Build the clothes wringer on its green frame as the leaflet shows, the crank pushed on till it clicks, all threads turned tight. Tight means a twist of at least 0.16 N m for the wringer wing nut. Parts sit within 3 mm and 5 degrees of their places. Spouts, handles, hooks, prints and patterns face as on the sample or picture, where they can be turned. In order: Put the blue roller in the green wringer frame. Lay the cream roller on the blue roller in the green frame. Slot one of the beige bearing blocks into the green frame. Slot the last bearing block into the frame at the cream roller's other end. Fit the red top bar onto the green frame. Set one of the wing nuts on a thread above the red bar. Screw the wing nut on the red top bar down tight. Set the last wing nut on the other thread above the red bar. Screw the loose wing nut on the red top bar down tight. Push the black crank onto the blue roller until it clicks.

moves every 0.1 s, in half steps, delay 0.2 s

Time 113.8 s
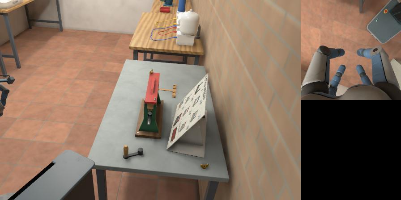C533 R351650452494598516446511416056t500462657i537500657m500537657r463500657e359588370

B497500505
B499500501
R500500500 B501500496
B502500489
B503500482
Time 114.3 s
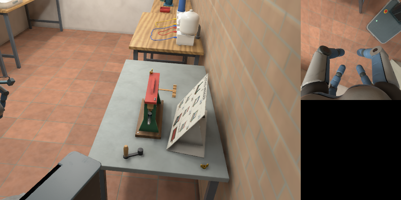C533 R352650449494598516448511415056t500462657i537500657m500537657r463500657e361588367

B503500475
B504500469
B505500464
R501500502 B505500459
B506500453
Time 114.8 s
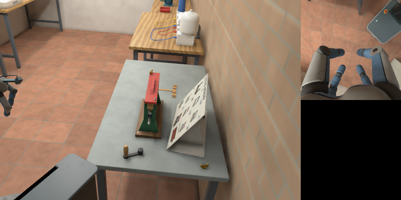C533 R359650455495599517441511420056t500462657i537500657m500537657r463500657e361588372

B506500448
B507500443
R502500499500502500500 B508500439
B508500435
B508499432
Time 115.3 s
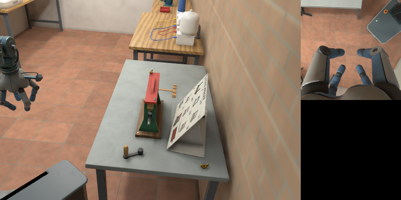C533 R376650466498599517427511432056t500462657i537500657m500537657r463500657e363588384

B509499429
B510499426
B510499424
B510499421
R502500499 B510499420
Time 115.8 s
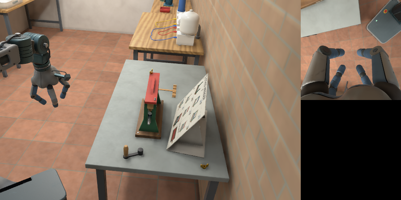C533 R405650475503599517411511455056t500462657i537500657m500537657r463500657e370588400

B510499419
B510499418
B510499418
B510499418
B510499419
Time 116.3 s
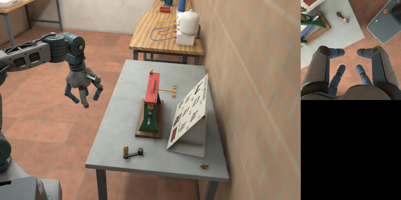C533 R439650476508599515402511485056t500462657i537500657m500537657r463500657e383588415

B510499420
B510499422
B509499424
B509499426
B509499429
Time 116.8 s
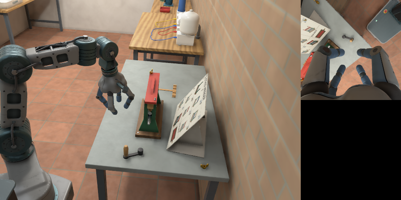C533 R472650466513599512402511517056t500462657i537500657m500537657r463500657e399588426

B509499432
B508499436
R500500500 B507499440
B506499445
B506499449
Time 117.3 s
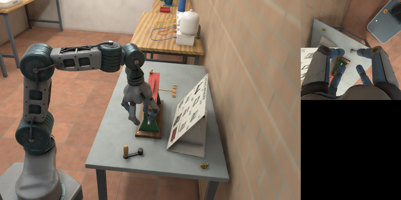C533 R497650449515599508410511543056t500462657i537500657m500537657r463500657e416588431

B506499454
B505499459
B504499465
R498498501 B504499470
B503499476
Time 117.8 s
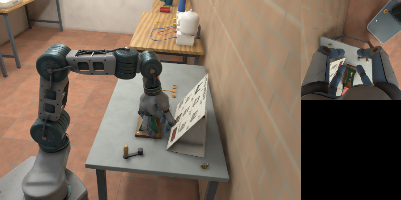C533 R511650434516599505420510559056t500462657i537500657m500537657r463500657e428588431

B502499482
R498500501500498500500 B501499488
B500499493
hold
R500500500
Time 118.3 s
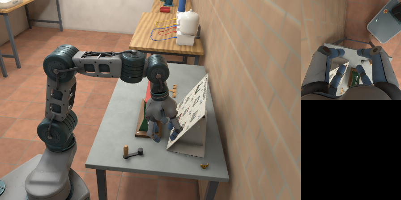C533 R516650426517599503425510565056t500462657i537500657m500537657r463500657e433588431

hold
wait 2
B500500500
hold
hold
R512516507499500496500t500511500i488500500m500489500r511500500
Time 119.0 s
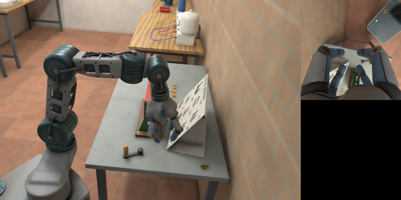C533 R516650426517599503425511565056t500462657i537500657m500537657r463500657e434588430

R527532516500500492500
R537544523501498487500t500511500i488500500m500488500r512500500
R545552527500498485500t500503499i494500498m500494498r506500498
R552562532499498482500t500513495i480500491m500480491r520500491
R559570536499498480500t500503499i494500498m500494498r505500498
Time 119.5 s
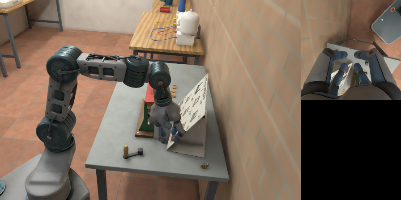C533 R522658430523597504425515565032t500474657i525500658m500526657r475500657e435589431

R562574539500498484500t500510495i484500492m500484492r516500492
R562576539501498487500t500497502i503500503m500504503r496500503
R564576539500500492500t500506498i492500496m500492497r508500497
R567574540499498498500t500495503i505500504m500505504r494500504
R569574540497498505500t500504498i494500497m500494497r506500497
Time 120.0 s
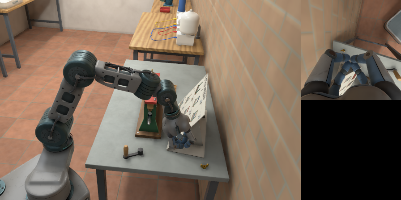C533 R539677440535593504427525563013t500482654i513500653m500514653r487500653e445593433

R568576538497498511500t500494504i511500505m500510505r490500505
R568574538498498517500
R566574538498498523500t500495503m500509504
R564570537499498525500e614584517
R558564532499498525500
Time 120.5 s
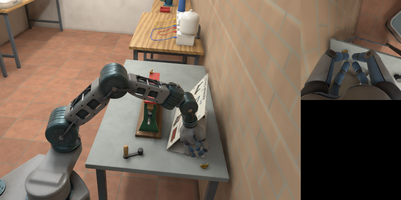C533 R557697450525597502423518562023t500478657i520500657m500520657r480500657e471606439

R549554528499498521500
R544546523498498517500
R534536520500500515500
R526528514501500510500
R514514507502500506500
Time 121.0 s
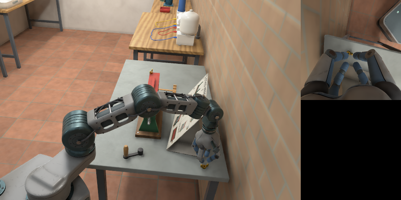C533 R570713458504600500420503560026t500478658i522500657m500522658r478500657e498627442

hold
hold
R500500500
hold
hold
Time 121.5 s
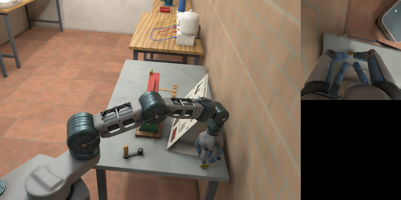C533 R572715459500600500420500560026t500478658i522500657m500522658r478500657e505634441

hold
R501518502498496501500
R501536502498492501500
R502542501
R502538499499498498500
R500532500
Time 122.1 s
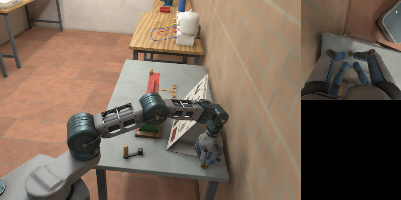C533 R572719460499600500418500558026t500478658i522500657m500522658r478500657e505636441

R498528501
R500522500
R502518499
hold
R500504500r499500500
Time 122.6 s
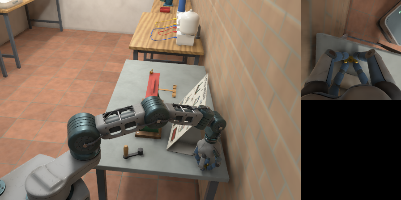C533 R573728460500600499418501557026t500478658i522500657m500522658r478500657e506640441

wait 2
Rt500505500i495500500m500495500r504500500
hold
Rt500505500i495500500m500495500r505500500
Rt500505500i495500500m500495500r505500500
Rt500505500i495500500m500495500r505500500
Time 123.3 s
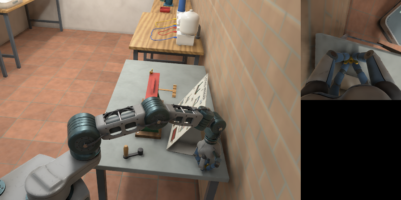C533 R573728460500600499418501557018t500482658i518500658m500519657r481500657e507640441

Rt500503498i496500498m500496498r504500498
Rt500508495i488500493m500487493r512500493
Rt500513492i480500488m500480488r520500488
R500496500t500514492i478500487m500478487r522500487
R499480498
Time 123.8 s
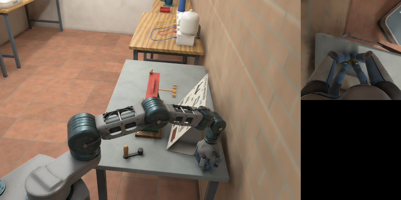C533 R573728460500600499418501557013t500485657i516500657m500516657r484500657e507640441

R497460497501500498500
R490446492503502495500m500478487e473460499
R480440480504506491500
R464438468504508484500
R453434457506512478500
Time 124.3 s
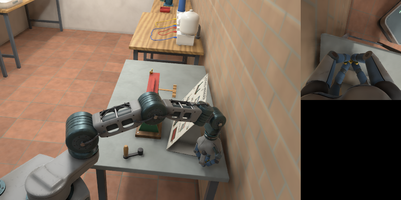C533 R571720458503600501419502558012t500485656i515500657m500516657r484500657e504635441

R442432447509514473500
R436434447511516472500
R427436453514518474500
R420442472517520477500
R412448497518520483500
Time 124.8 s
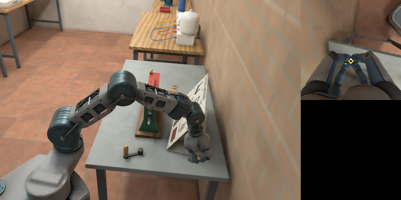C533 R558702447527596508428514568012t500485656i515500657m500516657r484500657e478612436

R411460524517518493500
R416472550517516502500
R425478566514516507500
R433478574511514511500
R441474582508514514500
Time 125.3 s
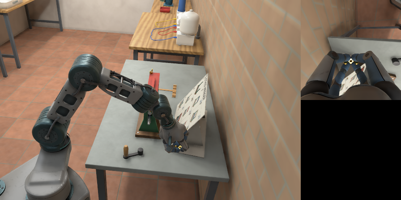C533 R535690452539590518443509582012t500485656i515500657m500516657r484500657e449597434

R451470588507514517500e468498527
R458464590503516518500e483502529
R467458592499516519500e495506535
R475454592497516519500
R480452594495516520500
